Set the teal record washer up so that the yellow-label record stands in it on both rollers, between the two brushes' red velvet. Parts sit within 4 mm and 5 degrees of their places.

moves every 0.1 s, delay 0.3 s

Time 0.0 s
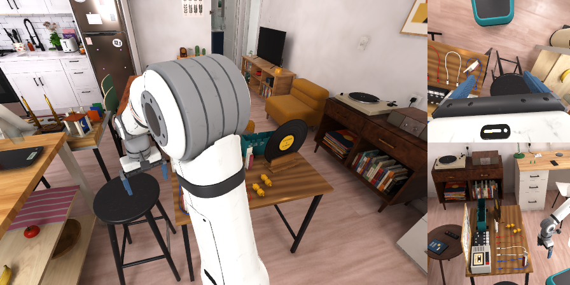C536 R442622362500600500418500443110e492520298 E466535

hold
B500500498
B500500494
B500500487
B500500477
R501500500 B500500468
B500499460
B500499452
B500499444
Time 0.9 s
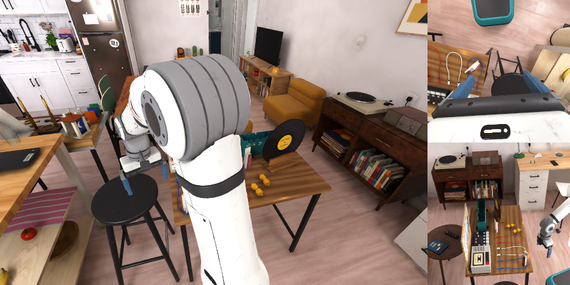C536 R442622362500600500418500443110e492520298 E466535

R500500501 B500498437
B500498430
R501500501 B500497422
B500497415
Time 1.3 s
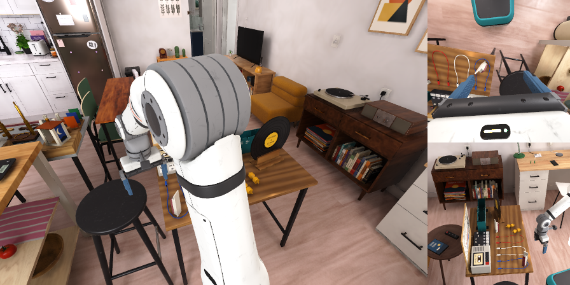C536 R442622362500600500418500443110e492520298 E466535

B500496407
B499495400
B499494396
B500492392
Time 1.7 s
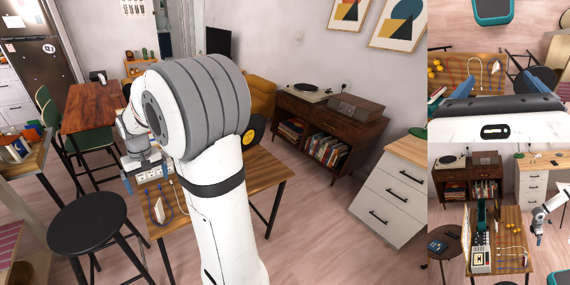C536 R442622363500600500418500443110e492520298 E466535

R501501502 B500491390
R501501501500501500500 B499492385
B501489384
B502486386
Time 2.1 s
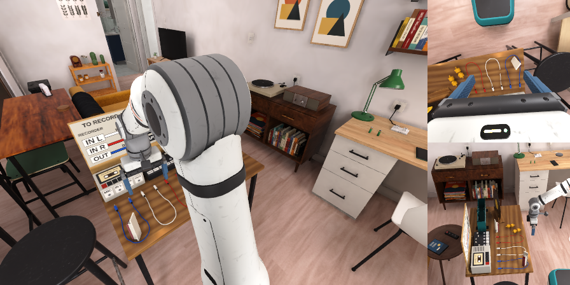C536 R442622363500600500418500443110e492520298 E466535

B498489384
R499497494 B500486381
B504480393
B501484395
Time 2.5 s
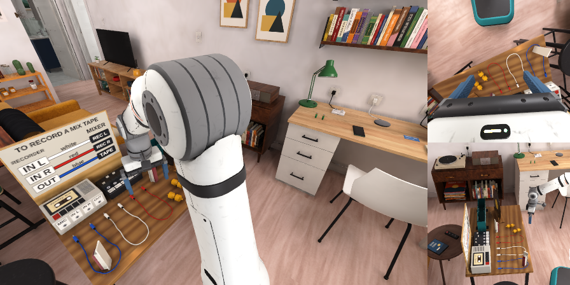C536 R442623362500600499417499444110e492520295 E466535

B502483391
B507476407
B503481420
B501482415
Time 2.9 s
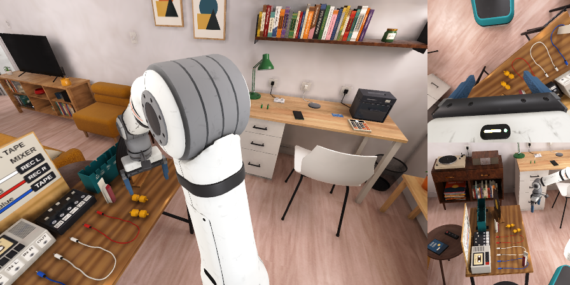C536 R442623362500600500417500444110e492520297 E466535

B503476422
R502503508 B500476421
B497478414
B500473420
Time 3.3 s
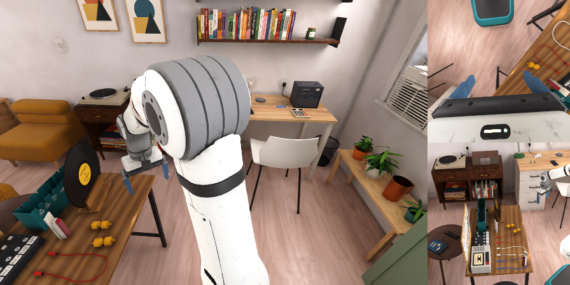C536 R442622363500600500417500444110e494520300 E466535

B501470433
B498474440
B498472440
R501500501500499500500 B498469450
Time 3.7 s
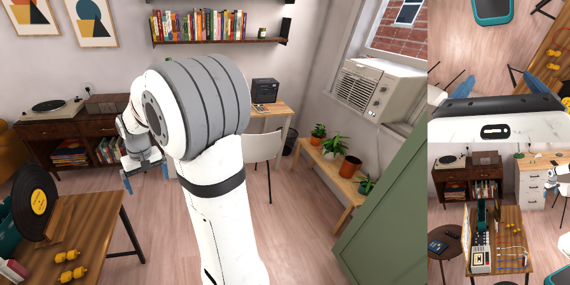C536 R442622363500600501417500444110e493520299 E466535

R501502504 B496470449
B496469449
B497467460
B496467466
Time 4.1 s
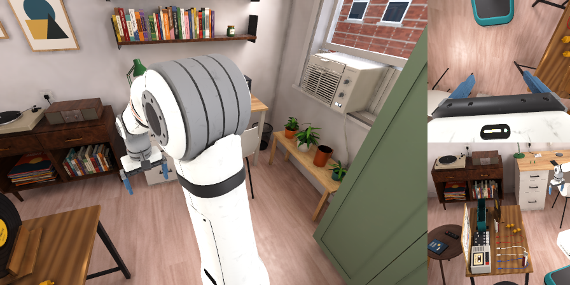C536 R442623362500600500417499444110e492520296 E466535

R499499498 B496467472
B497466482
hold
B501466494
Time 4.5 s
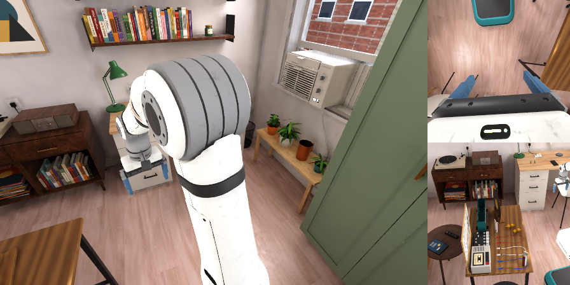C536 R442623362500600500418500443110e492520297 E466535

B509465497
B518466508
R498502501 B525467516
B531468518
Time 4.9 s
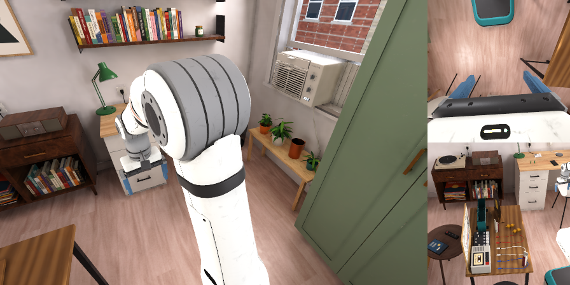C536 R442622363500600500418500443110e492520299 E466535

B536469518
B540469518
R499500500 B543470518
B544471518
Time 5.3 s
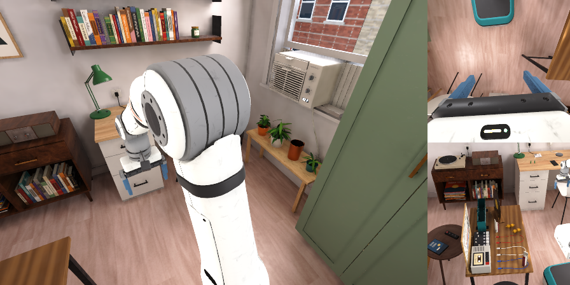C536 R442622362500600500418500443110e492520298 E466535

B543471518
B541472518
B538472519
B533473519
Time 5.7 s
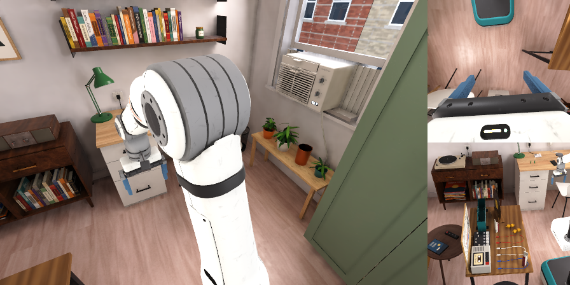C536 R442622362500600500418500443110e492520297 E466535

B526473519
B519474519
B511474519
B503474520
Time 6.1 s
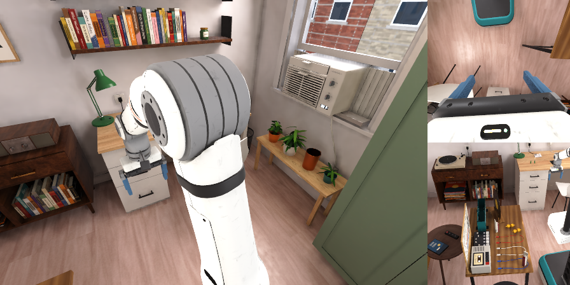C536 R442623362500600500418500443110e493520297 E466535

B502474525
B506475530
B513475544
R499501501 B521477563
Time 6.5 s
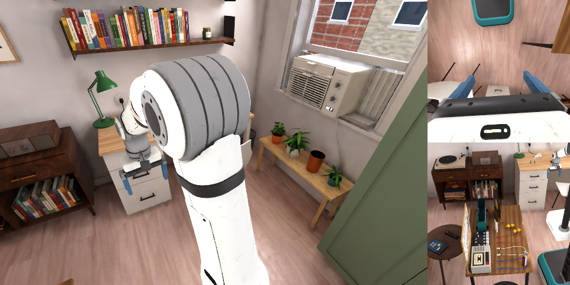C536 R442623362500600500418500443110e493520297 E466535

R499500499 B527478581
R499500499 B533481598
R498500499 B539483611
R498500500500499500500 B543486622
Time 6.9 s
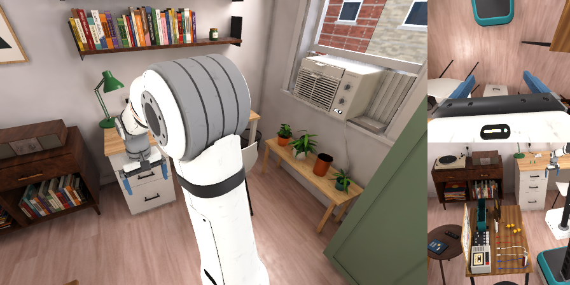C536 R442622362500600500418500443110e492520298 E466535

B545488630
R501500499 B547492636
B549497638
R497501500 B548499639
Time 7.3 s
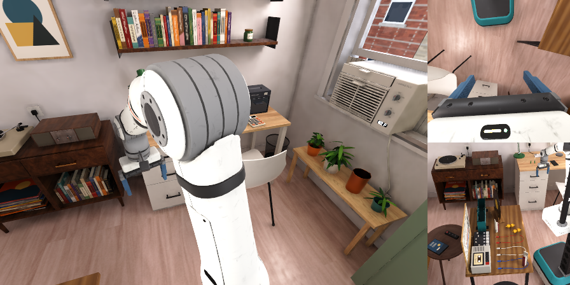C536 R441622362500600500418500443110e493520297 E466535

B546502636
B545508620
B542511602
B533509588
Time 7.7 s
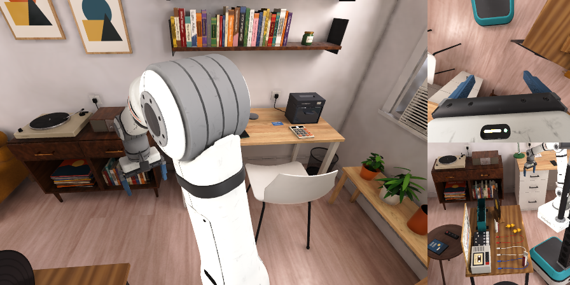C536 R441623362500600500418500443110e491520298 E466535

R507497498 B528513564
R501499500 B523518528
R497502502 B514517514
R505498500500501501500 B507518500
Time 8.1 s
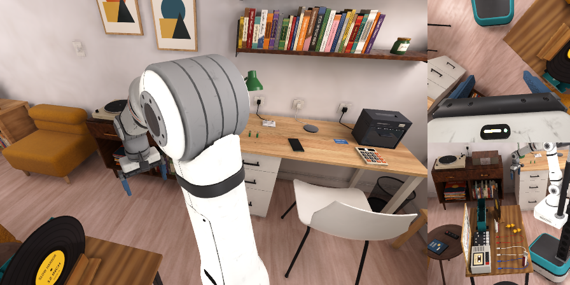C536 R441622361500600500418500443110e492520297 E466535

hold
hold
hold
hold
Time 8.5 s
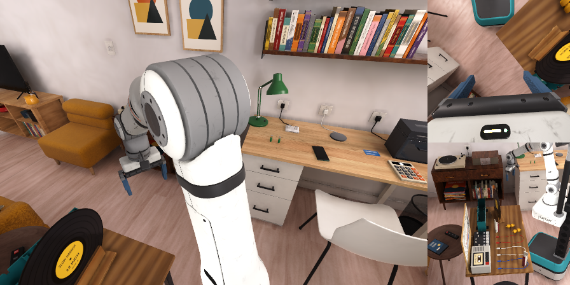C536 R441622362499600500418499443110e492520297 E466535

hold
hold
hold
B500500500 E504501
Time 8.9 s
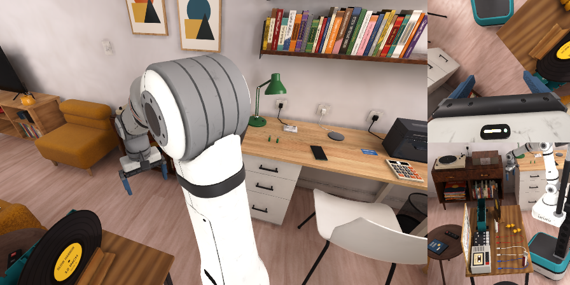C536 R441622362499600500418499443110e492520297 E466535

E520504
E546510
E577517
E607523
